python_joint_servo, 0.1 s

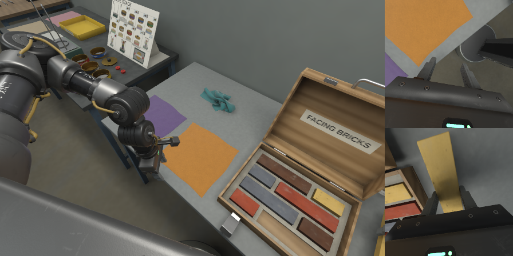R joints 85 75 -117 102 -58 -8 141, 376 -536 69, 0 0 -100, -43 -90 0, 50. L joints 88 40 -116 133 -59 -21 100, 362 210 119, 3 -19 -98, -97 -25 2, 60. Torso joints 859. Base. Head 17 52. Camera 123 22 708, 59 18 -78, 30 -96 0
right.servo_j([1.475, 1.306, -2.040, 1.788, -1.021, -0.143, 2.460])
right.gripper.move(0.050)
left.servo_j([1.534, 0.701, -2.025, 2.323, -1.027, -0.367, 1.751])
left.gripper.move(0.060)
torso.move(0.859)
base.move(0.000, 0.000, 0.000)
head.move(0.301, 0.899)

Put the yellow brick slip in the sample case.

right.servo_j([1.519, 1.354, -2.023, 1.950, -1.108, -0.191, 2.444])
right.gripper.move(0.040)
left.servo_j([1.533, 0.703, -2.025, 2.322, -1.026, -0.368, 1.749])
head.move(0.299, 0.900)
